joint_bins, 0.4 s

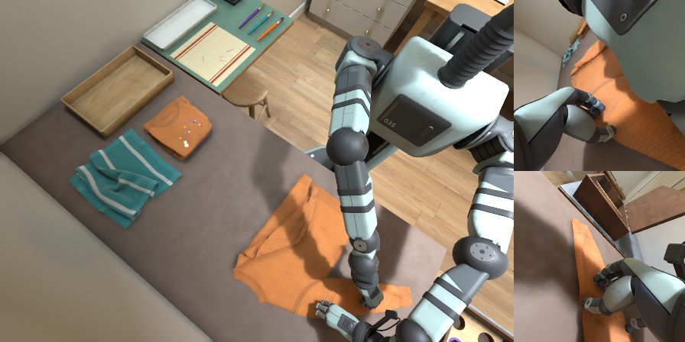R joints 98 -18 47 56 13 -18 -66, 517 204 793, 2 2 -100, 28 96 2, 32, tips 12 17 104, 17 61 105, 3 61 105, -11 60 103. L joints 89 15 55 31 34 -59 -127, 626 151 794, 1 -4 -100, -8 100 -4, 31, tips 13 -18 104, 17 -61 105, 3 -62 105, -11 -60 102. Torso joints 664. Base. Camera 702 -131 1616, -33 -18 -93, -61 79 7

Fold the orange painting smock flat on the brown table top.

130 131 129 134 128 131 128 0 128 138 125 128 120 127 128 123 127 128 124 128 129 129 130 133 130 132 127 0 128 119 125 128 136 126 128 134 127 128 133 128 128 128 128 128
